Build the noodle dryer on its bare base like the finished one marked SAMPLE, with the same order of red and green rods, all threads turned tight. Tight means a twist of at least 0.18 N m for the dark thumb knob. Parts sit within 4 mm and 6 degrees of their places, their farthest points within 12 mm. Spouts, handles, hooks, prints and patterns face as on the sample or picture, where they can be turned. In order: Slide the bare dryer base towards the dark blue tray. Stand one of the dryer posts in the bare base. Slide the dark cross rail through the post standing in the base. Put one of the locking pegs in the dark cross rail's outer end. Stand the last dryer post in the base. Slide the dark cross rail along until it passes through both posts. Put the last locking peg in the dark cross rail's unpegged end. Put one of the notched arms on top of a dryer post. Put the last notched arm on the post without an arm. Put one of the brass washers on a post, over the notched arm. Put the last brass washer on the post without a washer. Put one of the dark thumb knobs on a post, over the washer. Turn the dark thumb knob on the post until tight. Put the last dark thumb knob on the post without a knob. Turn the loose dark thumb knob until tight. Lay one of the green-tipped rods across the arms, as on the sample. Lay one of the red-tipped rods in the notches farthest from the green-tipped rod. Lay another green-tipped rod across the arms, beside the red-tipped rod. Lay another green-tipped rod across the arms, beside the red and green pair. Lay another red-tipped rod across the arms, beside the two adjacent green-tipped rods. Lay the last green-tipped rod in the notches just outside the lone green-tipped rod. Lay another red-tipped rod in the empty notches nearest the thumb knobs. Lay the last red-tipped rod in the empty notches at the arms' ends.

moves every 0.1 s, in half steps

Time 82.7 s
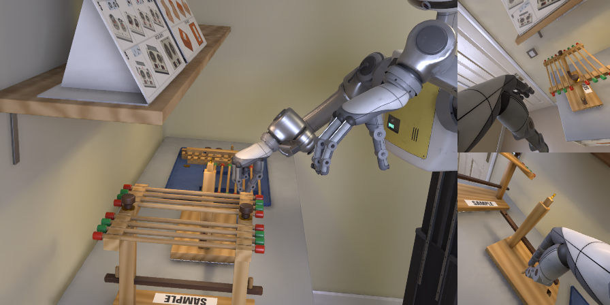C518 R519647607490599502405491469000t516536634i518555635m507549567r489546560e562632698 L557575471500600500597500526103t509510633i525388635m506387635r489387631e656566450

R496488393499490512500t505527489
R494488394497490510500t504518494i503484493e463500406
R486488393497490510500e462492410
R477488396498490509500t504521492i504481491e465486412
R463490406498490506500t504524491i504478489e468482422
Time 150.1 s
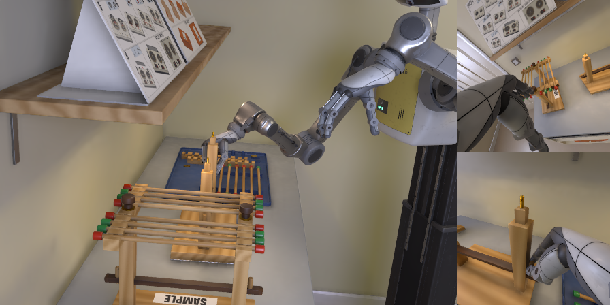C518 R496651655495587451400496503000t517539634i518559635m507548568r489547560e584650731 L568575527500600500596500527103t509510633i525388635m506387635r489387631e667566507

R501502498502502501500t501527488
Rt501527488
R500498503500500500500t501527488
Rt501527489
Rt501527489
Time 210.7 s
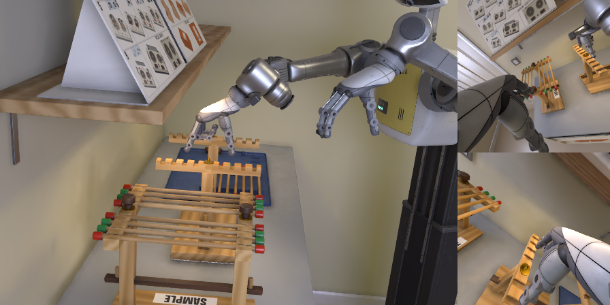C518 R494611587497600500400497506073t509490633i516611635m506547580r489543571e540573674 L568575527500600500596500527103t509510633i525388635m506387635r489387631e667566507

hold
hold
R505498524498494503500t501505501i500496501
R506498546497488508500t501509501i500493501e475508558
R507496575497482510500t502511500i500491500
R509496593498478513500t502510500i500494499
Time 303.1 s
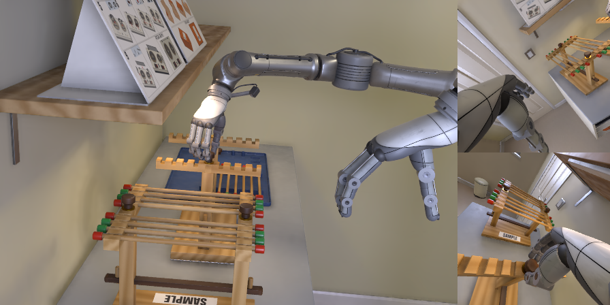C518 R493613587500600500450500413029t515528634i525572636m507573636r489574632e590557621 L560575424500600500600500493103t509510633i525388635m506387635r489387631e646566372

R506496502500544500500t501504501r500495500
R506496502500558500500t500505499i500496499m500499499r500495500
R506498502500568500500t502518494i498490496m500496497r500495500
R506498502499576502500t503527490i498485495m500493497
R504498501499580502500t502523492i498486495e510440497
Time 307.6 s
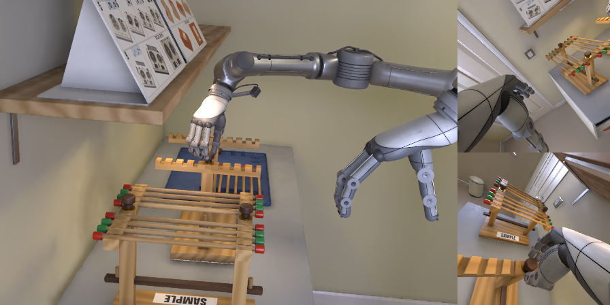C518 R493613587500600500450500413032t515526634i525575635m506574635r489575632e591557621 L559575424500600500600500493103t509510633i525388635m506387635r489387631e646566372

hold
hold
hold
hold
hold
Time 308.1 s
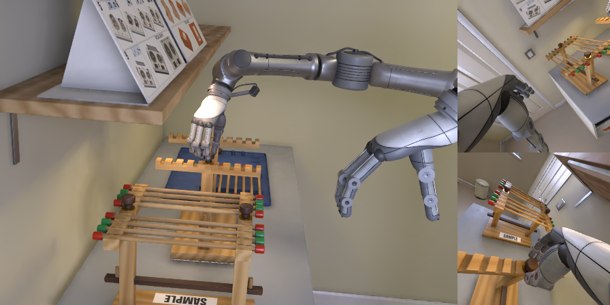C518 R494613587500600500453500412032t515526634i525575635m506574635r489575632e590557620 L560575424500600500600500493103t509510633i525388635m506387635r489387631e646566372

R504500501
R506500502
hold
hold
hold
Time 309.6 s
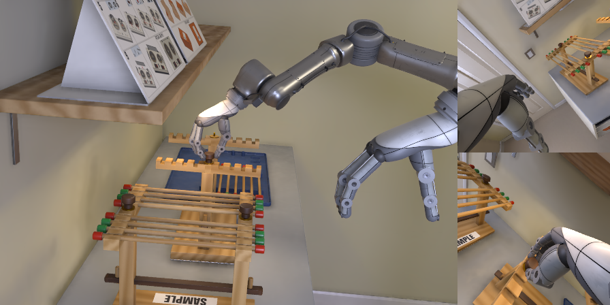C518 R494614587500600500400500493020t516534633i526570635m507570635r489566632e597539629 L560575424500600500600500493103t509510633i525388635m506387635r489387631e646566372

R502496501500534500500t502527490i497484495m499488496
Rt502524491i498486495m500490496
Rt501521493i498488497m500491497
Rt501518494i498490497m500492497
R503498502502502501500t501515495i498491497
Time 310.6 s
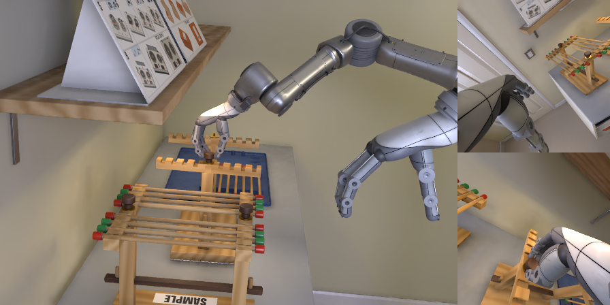C518 R494614587500600500405500532021t516533634i525569635m507570635r489565632e595539624 L560575424500600500600500493103t509510633i525388635m506387635r489387631e646566372

R503500502500560500500t501520494
R503500502502558501500t501520494
R503500502502554501500t501520494
R503500502500536500500t501520494
Rt501519494
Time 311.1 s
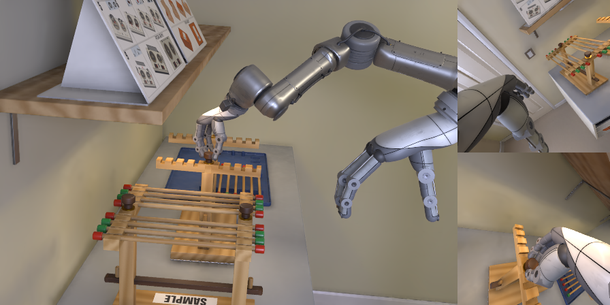C518 R494614587500600500426500567021t516533634i525569635m507571636r489565632e590539614 L560575424500600500600500493103t509510633i525388635m506387635r489387631e646566372

Rt501518494
Rt501518495i499491498
Rt500518495
Rt500518495
Rt500516495i498492498
Rt500515496i498493498m499492497
Rt500511497i498495498m499494498
Rt500504499i499498499m500498499
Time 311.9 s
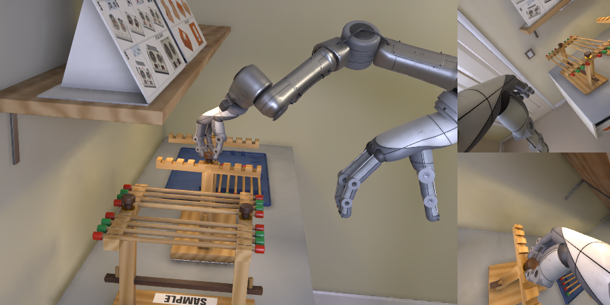C518 R494614587500600500426500567021t516532634i526569635m506571636r489565632e590539614 L560575424500600500600500493103t509510633i525388635m506387635r489387631e646566372

Rt500500499i501500500m501500500
Rt500499500i500501500m500501500r500501500
Ri500501500m500501500r500502500
Ri500502500m500501500r500502500
Rt500500499i500501500m500501500
Rt500500499r500501500
Rt500499500
Rt500500501
Rt500502500i498499500m500498499r500505500
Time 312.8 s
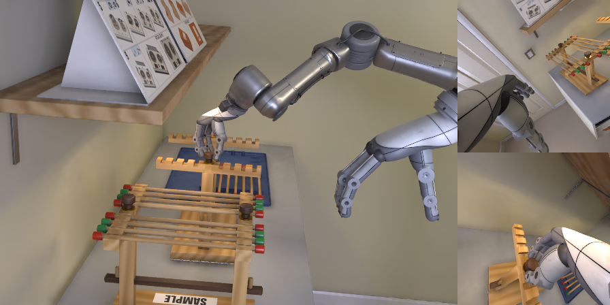C518 R494614587500600500427500568026t515529634i526571635m507573636r489568632e590540613 L560575424500600500600500493103t509510633i525388635m506387635r489387631e646566372

R503498502
R502500504500498500500t500500499i499501500m500500499r500505500
R502500504500490500500t499498500i500502500m500502500r500504500
R502500504500478500500t499497500i500503500m500503500
R503498502499470502500e509494519
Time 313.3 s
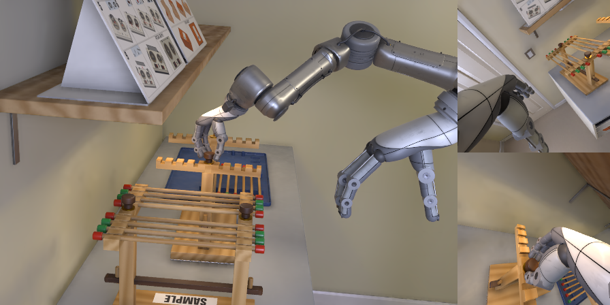C518 R494614587500600500420500560030t515528634i525574635m507574635r489575632e590540615 L560575424500600500600500493103t509510633i525388635m506387635r489387631e646566372

R505498504499464502500
R503496502500470500500
R503498502500484500500
hold
hold
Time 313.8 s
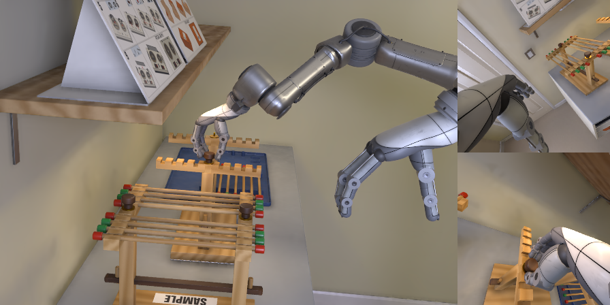C518 R493614587500600501411499545031t515527634i525574635m507574635r489575632e593538620 L560575424500600500600500493103t509510633i525388635m506387635r489387631e646566372

hold
Rt502513501i501491501m500491502
hold
Rt502514500i500492500m500490500
Rt503519497i499489499m499487497
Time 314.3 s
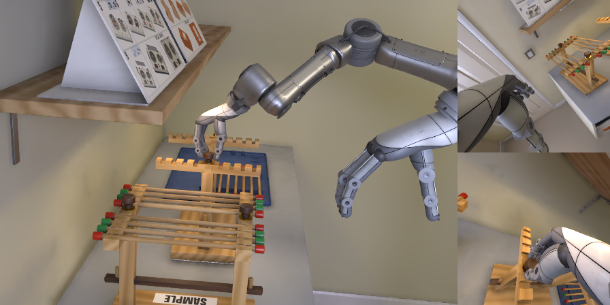C518 R494614587500600500411499545022t515532636i526570637m507569638r489575632e593538620 L560575424500600500600500493103t509510633i525388635m506387635r489387631e646566372

R503502502t505526494i499488498m499486496
Rt506529491
R503504502t505528492i498489497
Rt505527492
Rt505526492
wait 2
R504500501498506499500
R504498501498512499500
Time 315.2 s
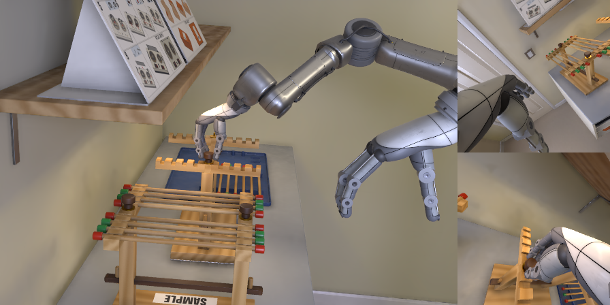C518 R494613587500600500412500547020t515533637i527569638m506569639r489575632e593538620 L560575424500600500600500493103t509510633i525388635m506387635r489387631e646566372

R504498501500524500500
R504498501500534500500
R504498501500538500500
R504498501500536500500
R503498502500524500500
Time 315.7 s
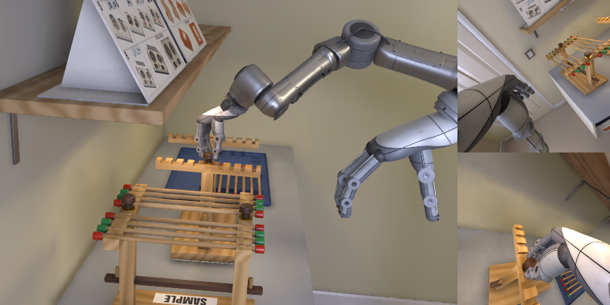C518 R494613587500600500427500568020t515533637i528569638m507569639r489575632e590539613 L560575424500600500600500493103t509510633i525388635m506387635r489387631e646566372

hold
Rt502512495
hold
Rt503513494
Rt504521493m500490496
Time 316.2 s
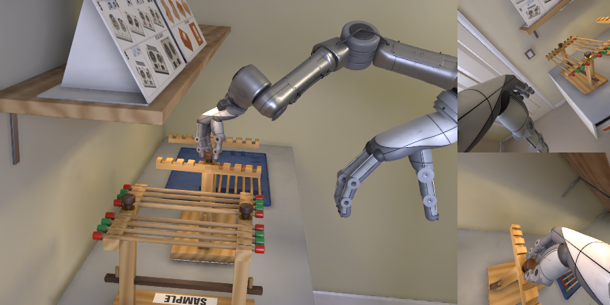C518 R494613587500600500430500571021t515530636i528567637m506566638r489575632e589539612 L560575424500600500600500493103t509510633i525388635m506387635r489387631e646566372

Rt506530490i497492498
Rt507536488
Rt501506498i500501500m500503500
Rt497483498i500500499m500504499
Ri499498499
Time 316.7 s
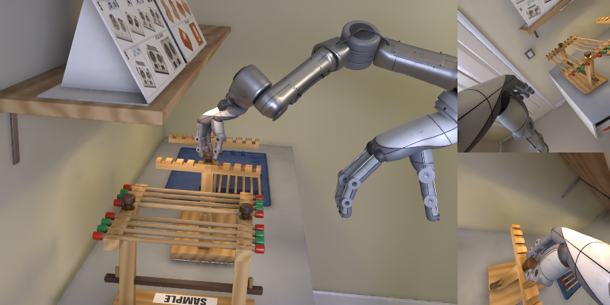C518 R494613587499600500430499571024t515530634i528569638m507571638r489575632e589539612 L560575424500600500600500493103t509510633i525388635m506387635r489387631e646566372

Rt498483497i499497498m499500499
Rt499497500i499496499m500498500
Rt501505502m500498501
Rt501508502i499496500
Ri499495500
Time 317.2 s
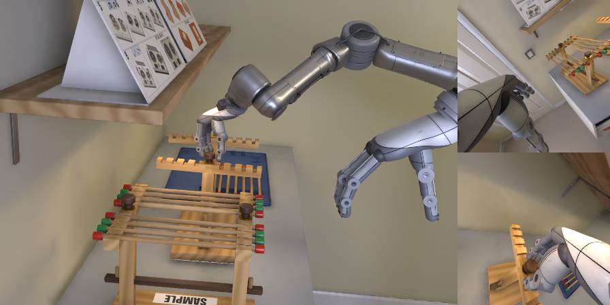C518 R494613587500600500430500572032t514520635i527567637m507570638r489575632e589539612 L560575424500600500600500493103t509510633i525388635m506387635r489387631e646566372

Ri499494500
Ri499497500
Rt500501500i500500501
R504500501i501503500
Ri502508500
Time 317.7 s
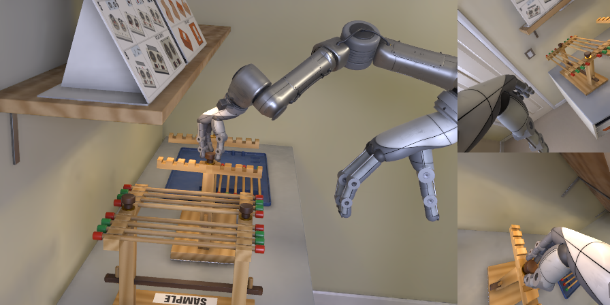C518 R494613587500600500430500572029t514523635i527566638m507570638r489575632e589539612 L560575424500600500600500493103t509510633i525388635m506387635r489387631e646566372

Ri502508500
Rt500501500i500506499m500500499
R502498504t501503500i498501499m500501498
Rt501504500i497500499m500502498
Rt501504500i497499499
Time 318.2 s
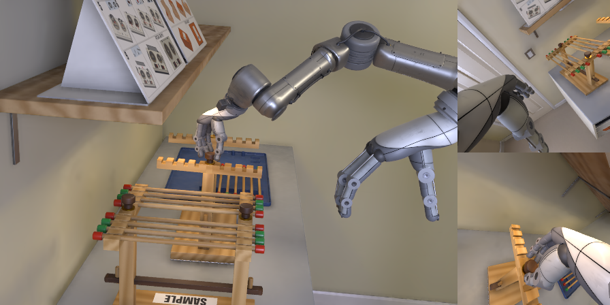C518 R494613587500600500430500572030t514526635i527573637m507570637r489575632e589540612 L560575424500600500600500493103t509510633i525388635m506387635r489387631e646566372

Rm500502499
Rt500503499
Rt501503499
Rt502509499i500497499m500498500
Rt501506500
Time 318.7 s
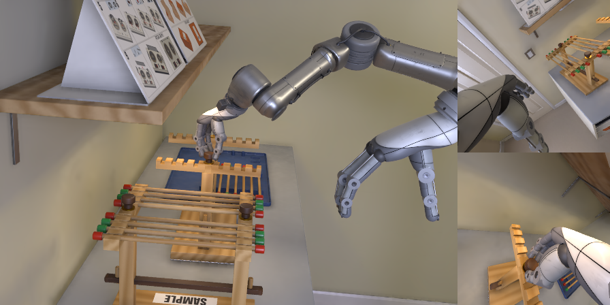C518 R494613587500600500430500572024t515531634i525571636m507571636r489575632e589540612 L560575424500600500600500493103t509510633i525388635m506387635r489387631e646566372

Rt501505500
Rt501505500i500496499m500497499
Ri499494499m500495499
Ri499492498m500494498
Rt501504499i499491498m500493498
Rt501505498i499491498m499494497
Rt501507497
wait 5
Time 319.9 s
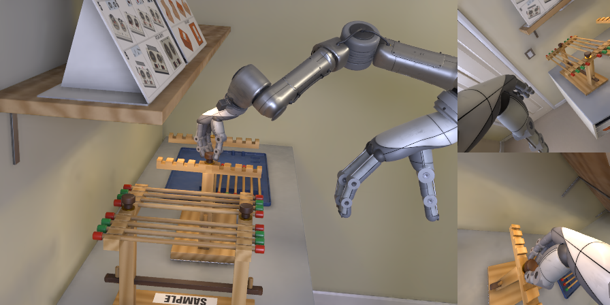C518 R494613587500600500430500572022t515529634i525567635m506567634r489575632e589540612 L560575424500600500600500493103t509510633i525388635m506387635r489387631e646566372

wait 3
R502496504
hold
R502498504
hold
hold
Rt500502500i500502500m501502501
Rt500501500i500501500m500501500
Rt500499500
Rr500501500
R503498502t500499500r500502500
Rt500499500i500501500m500501500r500502500
Rt500497500i500503500m500503500r500504500
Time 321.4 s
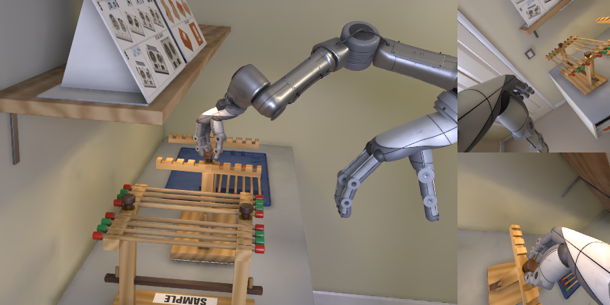C518 R493613587500600500430500572026t515527634i525569636m506569634r489577632e589540612 L560575424500600500600500493103t509510633i525388635m506387635r489387631e646566372

Rt499494500i500509500m500508500r500506500
Rt499494500i500510500m500509501r500506500
Rt499497500i500507500m501507501r500503500
Rr500500499
Rr500498500
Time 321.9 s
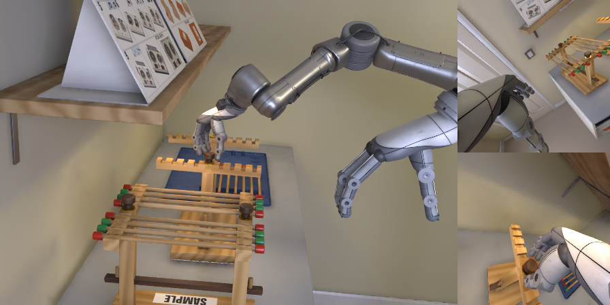C518 R493613587500600500430500572042t514521634i525580636m507579635r489582631e589540612 L560575424500600500600500493103t509510633i525388635m506387635r489387631e646566372

R503496502m500501500r500498500
R504484505r500498500
R505470511498498499500
R512472534500492497500e512484521
R518480563500484497500e523482547
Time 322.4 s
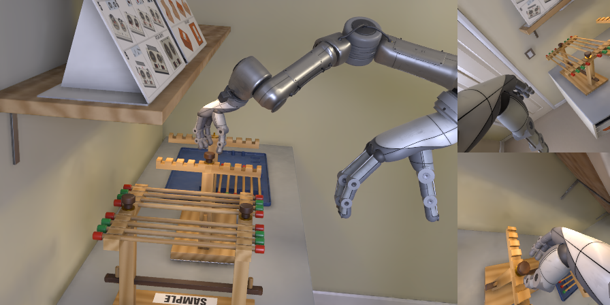C518 R495609592501600500427501569042t514521634i525580636m506580635r489580631e591537615 L560575424500600500600500493103t509510633i525388635m506387635r489387631e646566372

R524486589498478499500e536488573
R528490607497472498500e545492585
R533492614497470498500
R533492614497468498500
R536496610497466500500
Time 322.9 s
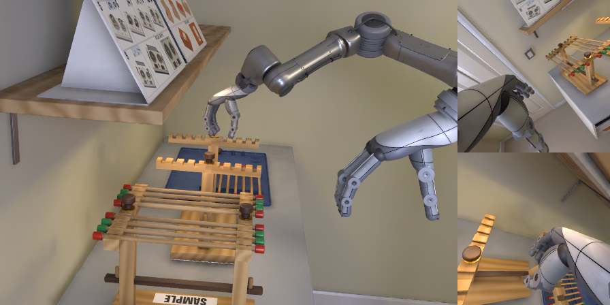C518 R502607619503600499412504547042t514521634i525580636m506580635r489580631e604534637 L560575424500600500600500493103t509510633i525388635m506387635r489387631e646566372

R538500610496464502500e562506575
R542502608496462505500e565506570
R545506607496462505500e563512563
R546512606495462506500e560518557
R546520600497462508500e555520547
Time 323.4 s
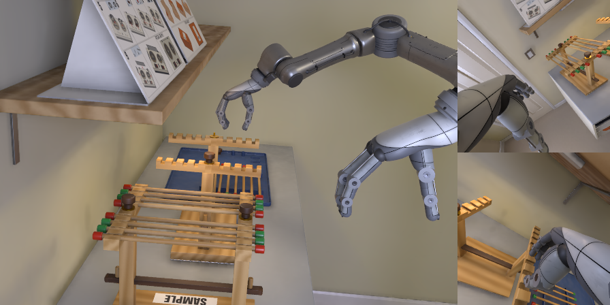C518 R512609647499600496401500514042t514521634i525580636m506580635r489580631e622536656 L560575424500600500600500493103t509510633i525388635m506387635r489387631e646566372

R546536596498462509500
R545552587500464507500
R541572572501470506500
R536586556504476505500
R535598548503482502500
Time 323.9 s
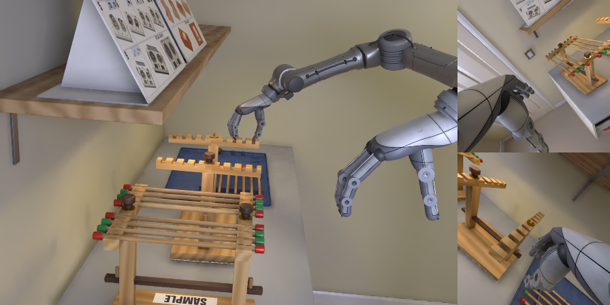C518 R522627667495600496401494487042t514521634i525580636m506580635r489580631e632546665 L560575424500600500600500493103t509510633i525388635m506387635r489387631e646566372

R532600544504484501500
R532602541504484498500e493568500
R531600542504484498500e485572497
R529598541504484498500
R531598542502484497500
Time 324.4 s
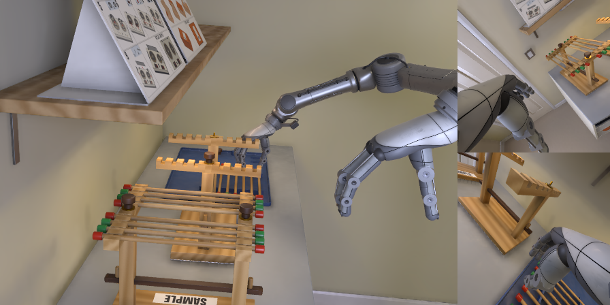C518 R530654678497600498404497472042t514521634i525580636m506580635r489580631e631565666 L560575424500600500600500493103t509510633i525388635m506387635r489387631e646566372

R529594541504484495500
R526584539504486495500
R522568528502490497500
R517548520501492498500
R510524510503496500500
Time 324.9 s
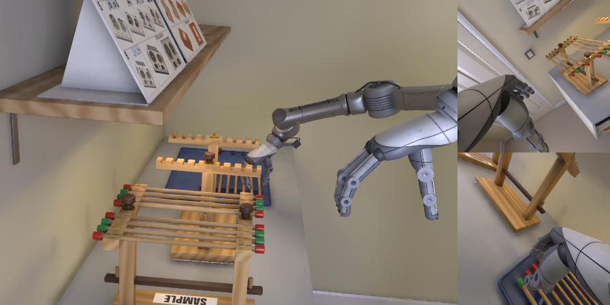C518 R535673687500600499407500463042t514521634i525580636m506580635r489580631e626584660 L560575424500600500600500493103t509510633i525388635m506387635r489387631e646566372

R506506502
hold
hold
hold
hold
R501498496
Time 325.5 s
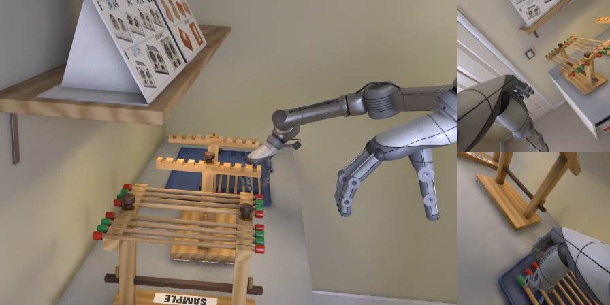C518 R535673687500600500407500463042t514521634i525580636m506580635r489580631e626585659 L560575424500600500600500493103t509510633i525388635m506387635r489387631e646566372

R501496496
R501496496
hold
hold
hold
B500499500
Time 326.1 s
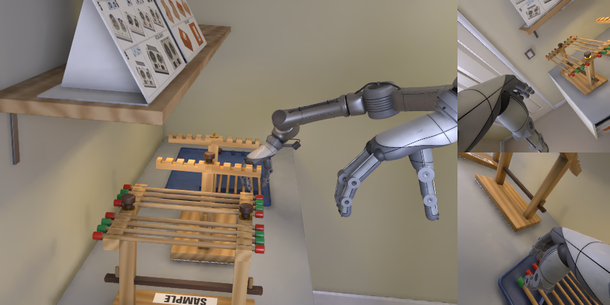C518 R535673686500600500407500463042t514521634i525580636m506580635r489580631e626585659 L560575424500600500600500493103t509510633i525388635m506387635r489387631e646566372

B502495500
B504487500
B507479500
B509472500
R502504507 B512465500
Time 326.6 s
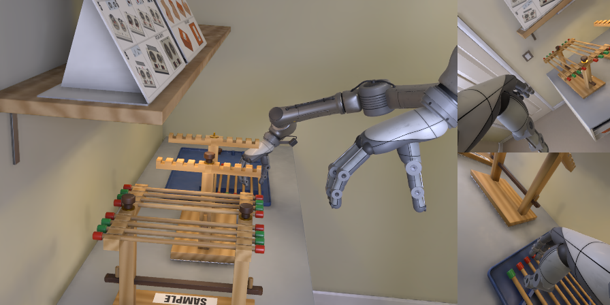C518 R533672694500600500407500463042t514521634i525580636m506580635r489580631e623585667 L558575432500600500600500493103t509510633i525388635m506387635r489387631e644566380

B514458500
B516452500
B518447500
B520442500
B521438500
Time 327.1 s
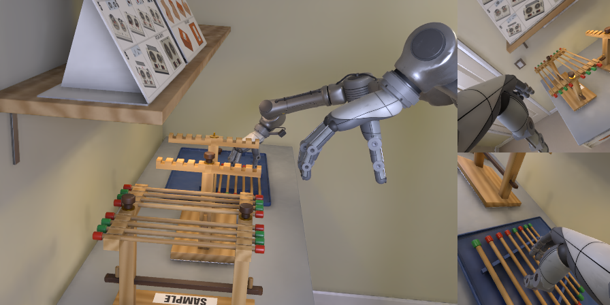C518 R525673724500600500407500463042t514521634i525580636m506580635r489580631e617585694 L550575462500600500600500493103t509510633i525388635m506387635r489387631e637566406

B522434500
B522432500
B523431499
B523430499
B523430500
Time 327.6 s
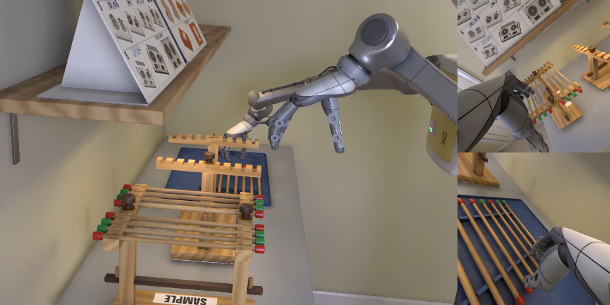C518 R516673761500600500407500463042t514521634i525580636m506580635r489580631e608585731 L540575500500600500600500493103t509510633i525388635m506387635r489387631e628566443

B523432500
B523434500
B521436500
B520440500
B519445500
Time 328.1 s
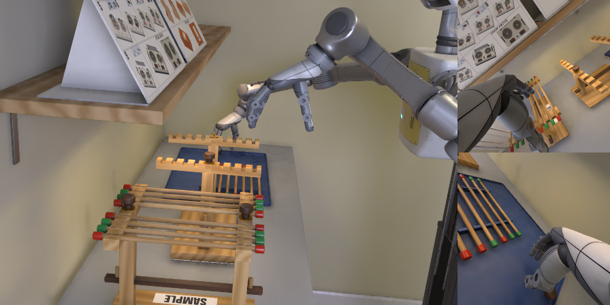C518 R508673793500600500407500463042t514521634i525580636m506580635r489580631e599585766 L532575531500600500600500493103t509510633i525388635m506387635r489387631e619566478

B517450500
B514455500
B513461500
B511468500
B508476500
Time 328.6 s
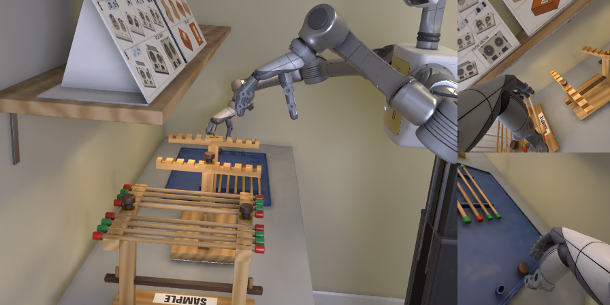C518 R502673818500600500407500463042t514521634i525580636m506580635r489580631e593585789 L526575556500600500600500493103t509510633i525388635m506387635r489387631e613566501

B505483500
B503491500
hold
hold
hold
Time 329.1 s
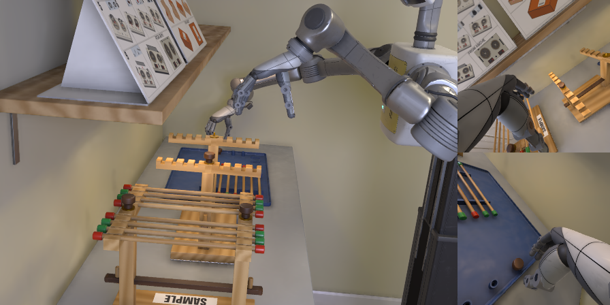C518 R501673820500600500407500463042t514521634i525580636m506580635r489580631e592585794 L525575558500600500600500493103t509510633i525388635m506387635r489387631e612566506

hold
hold
hold
hold
hold
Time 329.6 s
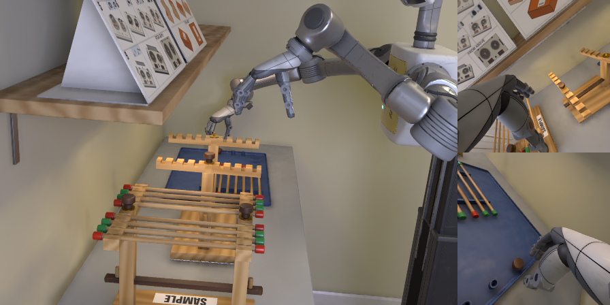C518 R501673821500600500407500463042t514521634i525580636m506580635r489580631e592585794 L525575559500600500600500493103t509510633i525388635m506387635r489387631e612566506

hold
R499498492t500502500i500499500m500499500r500499500
R495498486
R495498489t500501500
hold
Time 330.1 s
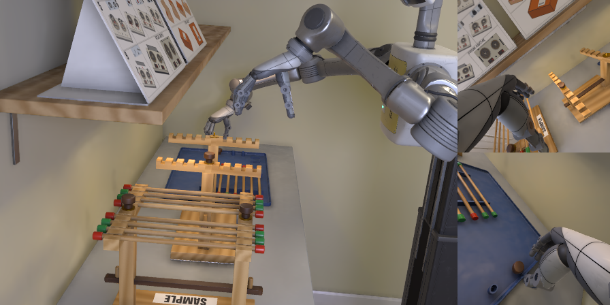C518 R500673819500600500407500463040t514523634i525579636m506579635r489579631e591585793 L525575558500600500600500493103t509510633i525388635m506387635r489387631e612566506

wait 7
R504498498
hold
hold
hold
R508510489500498500500
R513522479
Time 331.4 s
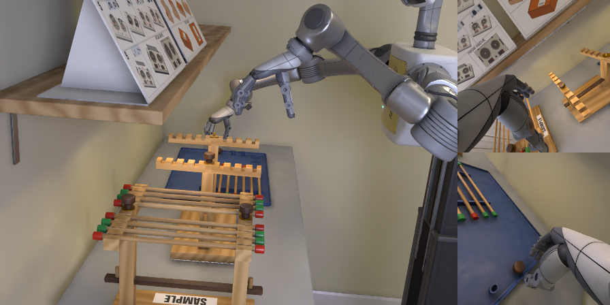C518 R500673819500600500407500463040t514523634i525579636m506579635r489579631e592585793 L525575558500600500600500493103t509510633i525388635m506387635r489387631e612566506

R513528479
R509524484502500501500
R505522489
R504518495
R501516498
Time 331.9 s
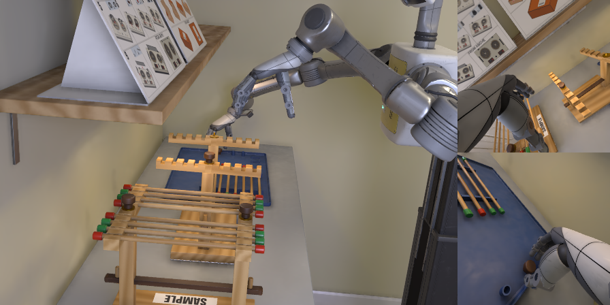C518 R502681815500600500407500462040t514523634i525579636m506579635r489579631e593589793 L525575558500600500600500493103t509510633i525388635m506387635r489387631e612566506

R503514500
R504508498
hold
hold
Rt500502500i500498500m500498500r500499500
Rt501505500i500494500m500495500r500495500
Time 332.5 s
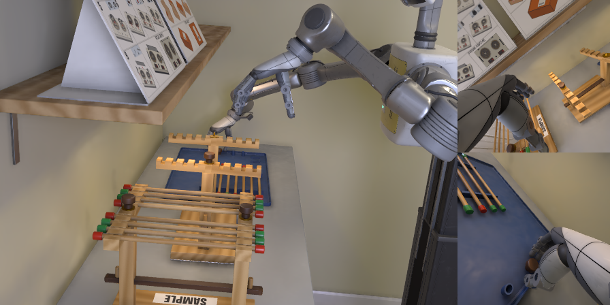C518 R502683815500600500407500462039t514523634i525578636m506578635r489579631e592591792 L525575558500600500600500493103t509510633i525388635m506387635r489387631e612566506

Rt501505500m500495500
Rt501505500i500494500m500495500r500495500
Rt501505500i500494500m500495500r500495500
Rt501505500i500494500m500495500r500495500
Rt501505500i500494500m500495500r500495500
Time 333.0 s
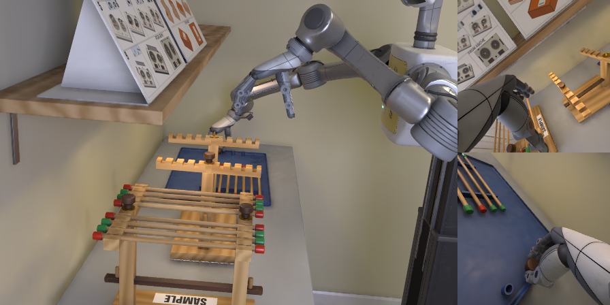C518 R502683815500600500407500462025t515530635i525570636m506571636r489572631e592591792 L525575558500600500600500493103t509510633i525388635m506387635r489387631e612566506

Rt500503499i500498499m500499499r500494500
Rt501509497i499496498m500498498r500494500
Rt501515495i499493497m500497498
Rt501515496i499492498m500496499
Rt501513497
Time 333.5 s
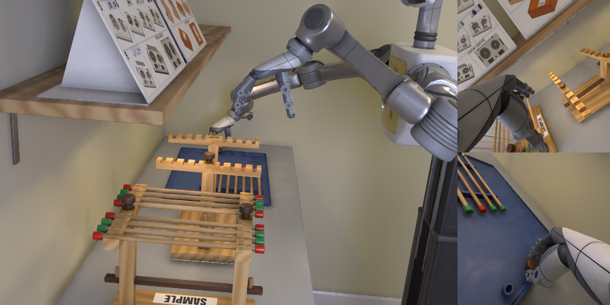C518 R502683815500600500407500462022t516532634i525568635m507570635r489564631e592591792 L525575558500600500600500493103t509510633i525388635m506387635r489387631e612566506

Rt501513497
Rt501513497i498491497m500495498
Rt501513496
R503494500t501513496
R501478498t501513496
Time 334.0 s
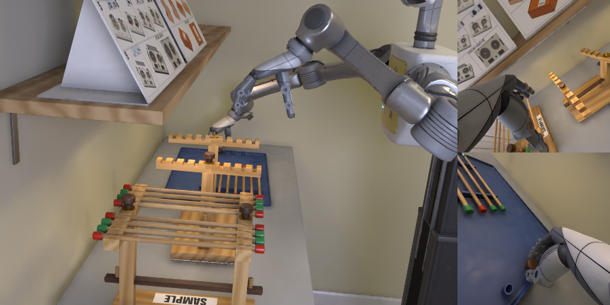C518 R502683815500600500407500462021t515532634i525568635m507570635r489563631e592591792 L525575558500600500600500493103t509510633i525388635m506387635r489387631e612566506

R501460496t501513497
R498442486500498500500t501513497e506456519
R491436471500494500500t501513497e502450514
R478444442500488500500t501513497e490458503
R467456416499484502500t501513496e478472493
